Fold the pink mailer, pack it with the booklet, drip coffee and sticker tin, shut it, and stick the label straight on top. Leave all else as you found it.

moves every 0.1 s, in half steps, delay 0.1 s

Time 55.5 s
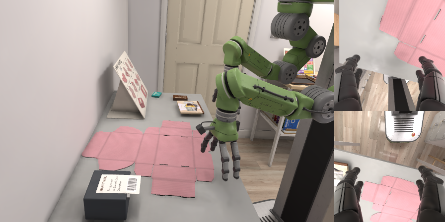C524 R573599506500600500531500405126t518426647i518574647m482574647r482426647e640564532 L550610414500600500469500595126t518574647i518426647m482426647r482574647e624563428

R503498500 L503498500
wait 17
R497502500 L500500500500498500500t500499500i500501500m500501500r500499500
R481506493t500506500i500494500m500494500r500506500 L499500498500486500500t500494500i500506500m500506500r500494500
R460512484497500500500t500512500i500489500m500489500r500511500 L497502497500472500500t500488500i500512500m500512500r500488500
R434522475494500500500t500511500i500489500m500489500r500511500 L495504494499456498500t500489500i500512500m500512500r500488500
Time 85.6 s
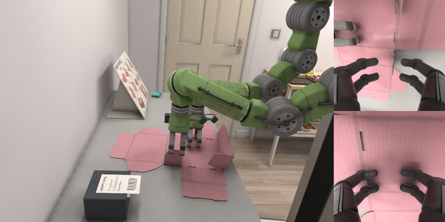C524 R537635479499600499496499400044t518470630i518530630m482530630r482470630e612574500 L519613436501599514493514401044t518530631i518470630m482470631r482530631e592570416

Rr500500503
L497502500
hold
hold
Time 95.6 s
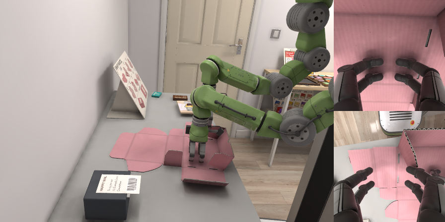C524 R549615500499600499492499400067t518458644i518541642m482541642r482460643e622570507 L538635453499600500493500400023t519519630i518481630m482480630r482519630e608580421

Rt500507491i500496493m500496493r500504493 Lm500497503r500504503
Rt500510488i500497495m500497495r500503495 Li500494505
Rt500509495i500498499m500498499r500502499 Lt500504505
Rt500506503i500488496m500488496r500512496 Lm500497502
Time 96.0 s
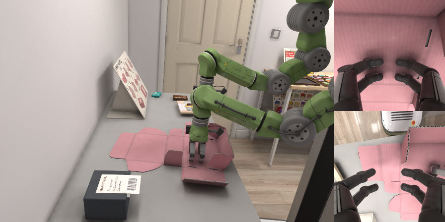C524 R548612502499600500492500400048t518468633i518532632m482532632r482468632e622569507 L538635453499600500493500400022t518519631i518481630m482480631r482520631e608580421

R497500500t500496503i500499499m500499499r500502499 Li500493504
Rt500498496
R486508502t500500494
R467518507t500502497
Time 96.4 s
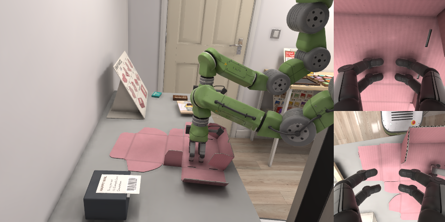C524 R548612502499600500492500400045t518468633i518529630m482529630r482472630e621570507 L538635453499600500493500400022t518519631i518481630m482480631r482520631e608580421

R444530514t500501499 Li500492504
R419544519r500499500 Lt500505504m500497502
R408556518499500498500 Lr500504502
R411562513496500501500
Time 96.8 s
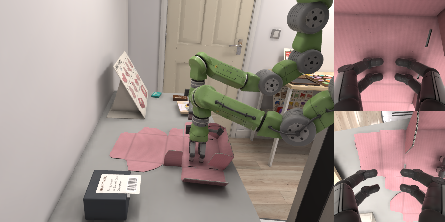C524 R534619505501600500492500400044t518470631i518530630m482530630r482471630e606570507 L538635453499600500493500400022t518519630i518481630m482480631r482520631e608580421

R430562507494500502500
R459556501493500504500 Li500491505r500504503
R482546497493500504500
R493534495490500503500
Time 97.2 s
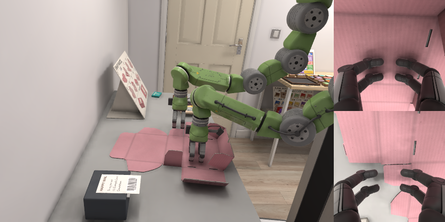C524 R522632507501600495492495400044t518470631i518530630m482530630r482470630e598571508 L538635453499600500493500400023t518520630i518481630m482480630r482520630e608580421

R496522493 Li500490505
R498510488497500503500
R498504486
R499504483
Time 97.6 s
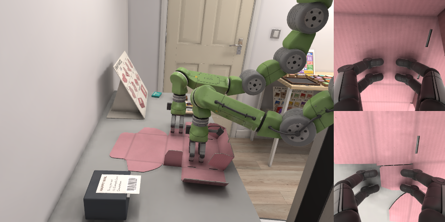C524 R521635505500600491493491401045t518470631i518530630m482530630r482470630e598572508 L538635453499600500493500400023t518520630i518481630m482480630r482520630e608580421

R498500486497500500500t500501500 Li500489505
R499494493493500501500
R499488496487500500500i500497499m500497499r500504499
R499482496479500500500t500505499i500494499m500494499r500507498
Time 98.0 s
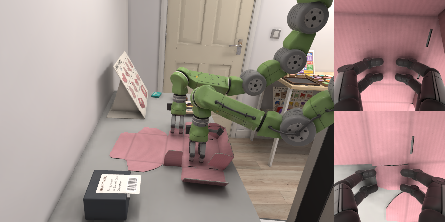C524 R521634503499599488493488401047t518467631i518530630m482530630r482468631e599572509 L538635453499600500493500400023t518520630i518481630m482480630r482520630e608580421

R499478496472500501500 Lm500497503
R499476493472500501500t500506498i500495499m500495499r500509498 Li500489506
R498474488472500501500t500507497i500495498m500495498r500510497
R498472486473500502500t500505498i500498499m500498499r500507498
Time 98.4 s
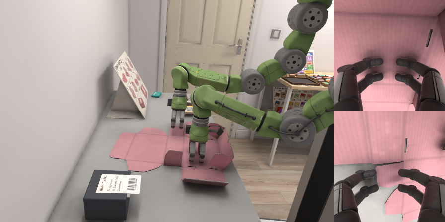C524 R521629503498595470493470405040t518468631i518524629m482524629r482469630e599571513 L538635454499600500493500400024t518520630i518480630m482480630r482521630e608580421

R499474480479500500500i500500501r500506499
R498476473486500499500t500502500i500503501m500503501r500503500 Li500488506m500496503
R498478467t500500501i500504501r500501501
R499484464t500501502i500504501m500505502
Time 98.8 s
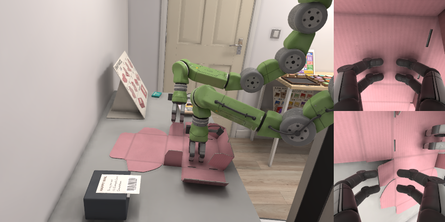C524 R521622500496591459493459409037t518471629i518524629m482523629r482472628e598571514 L538635454499600500493500400024t518520630i518480630m482481631r482521630e608580421

R497490460502498499500i500504501r500500502 Lt500503504
R496496459506498498500t500500502m500503501 Lm500495503
R498504457512500498500m500502500r500499502
R498510457516500497500 Lr500503503
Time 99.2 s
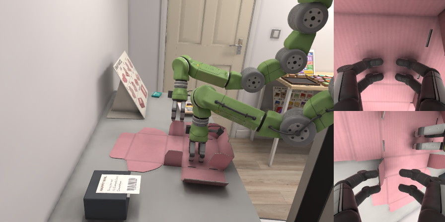C524 R520617493497593462493462408039t518473628i518528630m482527630r482474628e598570510 L538635453499600501493500400024t518520630i518480630m482480631r482520631e608580421

R498516457516500497500i500501500r500497502
R497522460516500497500m500501500
R497528460516500497500t500496503 Li500489506
R497534460514500498500
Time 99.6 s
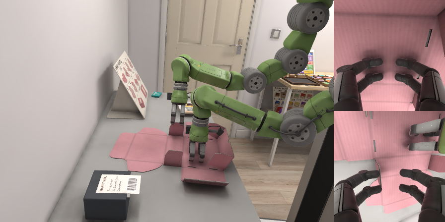C524 R520618485498597475492475404037t518475627i518529630m482529630r482476627e596569504 L538635453499600501493501400024t518519630i518479630m482479631r482520631e608580421

R497538460512498498500t500498502i500497500m500497500r500498503
R496528461510498499500t500499500i500501500m500501500r500497501
R497530466508500501500t500499500r500497501 Lt500505503
R497532471506500500500 Lm500497502
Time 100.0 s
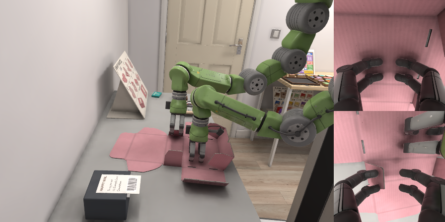C524 R519625477499599484493484402041t518471630i518528630m482528630r482471630e595569500 L538635453499600501493501400024t518519630i518479630m482480631r482520631e608580421

R496532477503500500500r500498501 Lr500504503
R499532483
R498526488 Li500490507r500504504
R499520493
